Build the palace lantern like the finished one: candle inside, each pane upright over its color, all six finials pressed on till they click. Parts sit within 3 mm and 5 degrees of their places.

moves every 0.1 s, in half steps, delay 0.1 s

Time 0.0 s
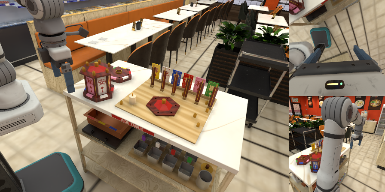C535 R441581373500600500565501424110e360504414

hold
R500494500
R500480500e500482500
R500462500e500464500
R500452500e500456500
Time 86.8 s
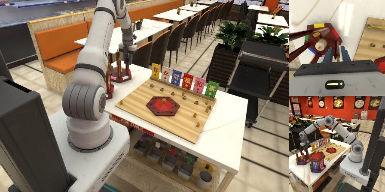C535 R481631521500600500594500466029e470526439

R500450497
R500446497
R504434498500496500500
R510424495500490500500
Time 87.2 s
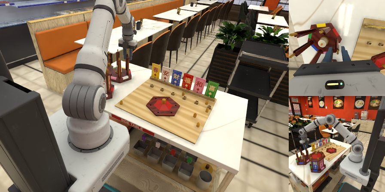C535 R481620521500600500594500466029e470522435

R526428488500474500500
R544442480500456500500
R563470473498438499500
R577494466498424499496
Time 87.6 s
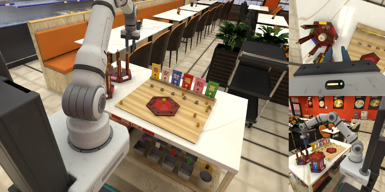C535 R488606518500600501600500490029e473517430

R584514464497418500500
R584524464498418499500
R581536464500420500500
R576542468500422500500
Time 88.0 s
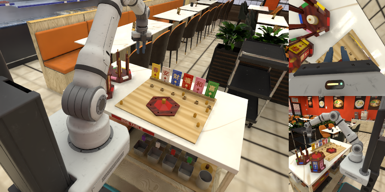C535 R506609510500600500588500548025e481516427

R565546471498434499500
R551544478500448497500
R533538486501464498500
R519528490500480500500
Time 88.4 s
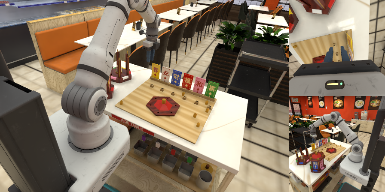C535 R519619505500600500558500582025e487519427

R510514495500492500500
R501504498
hold
hold
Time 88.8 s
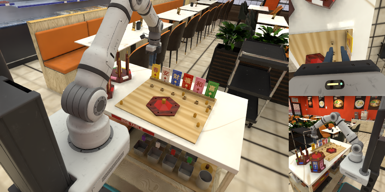C535 R521622504500600500553500585025e488519428

hold
R500500500
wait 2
R510500516
R521502534
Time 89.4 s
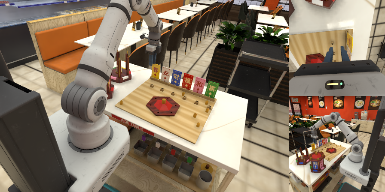C535 R521622504500600500553500585025e488519428

R530508550
R534512556
R527526542
R517542526
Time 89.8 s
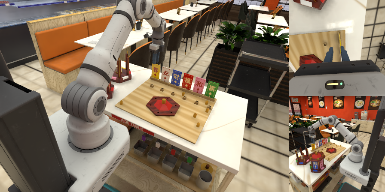C535 R528625515500600500553500585025e493531436

R508554512
R502556504
R498548499
R500532500
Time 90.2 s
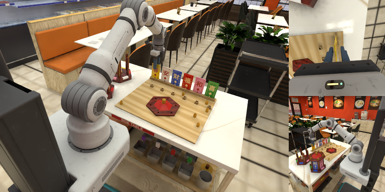C535 R529636517500600500553500585025e495537440

R500516500
hold
R498500499
hold
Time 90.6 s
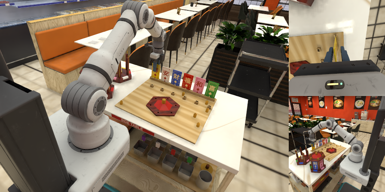C535 R529638517500600500553500585025e495538440

R500500500500500500476
hold
hold
R500498497
